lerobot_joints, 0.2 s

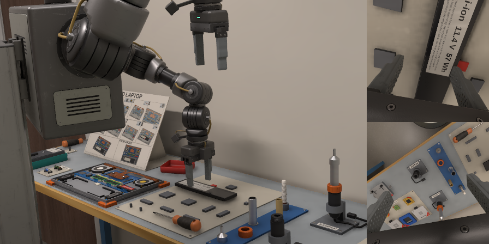R joints 153 13 -126 128 -38 38 -156, 369 -113 1291, 0 0 -100, 0 100 0, 110. L joints 70 36 -102 86 -65 -14 69, 496 289 857, -1 0 -100, 94 34 -1, 70. Torso joints 877. Base. Camera -189 -1300 1457, 36 90 -23, 92 -39 -6
{"right_j1.pos": 152.8, "right_j2.pos": 12.5, "right_j3.pos": -126.0, "right_j4.pos": 128.4, "right_j5.pos": -37.6, "right_j6.pos": 37.6, "right_j7.pos": -156.2, "right_grip.pos": 100, "left_j1.pos": 69.6, "left_j2.pos": 36.0, "left_j3.pos": -101.8, "left_j4.pos": 86.4, "left_j5.pos": -65.2, "left_j6.pos": -14.3, "left_j7.pos": 68.8, "left_grip.pos": 64, "t1.pos": 877.4, "forward.pos": 0.0, "left.pos": 0.0, "turn_left.pos": 0.0}

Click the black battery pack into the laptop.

{"right_j1.pos": 152.8, "right_j2.pos": 12.4, "right_j3.pos": -125.9, "right_j4.pos": 128.4, "right_j5.pos": -37.5, "right_j6.pos": 37.6, "right_j7.pos": -156.0, "right_grip.pos": 100, "left_j1.pos": 70.2, "left_j2.pos": 31.6, "left_j3.pos": -103.1, "left_j4.pos": 78.7, "left_j5.pos": -63.8, "left_j6.pos": -11.7, "left_j7.pos": 66.2, "left_grip.pos": 64, "t1.pos": 877.8, "forward.pos": 0.0, "left.pos": 0.0, "turn_left.pos": 0.0}
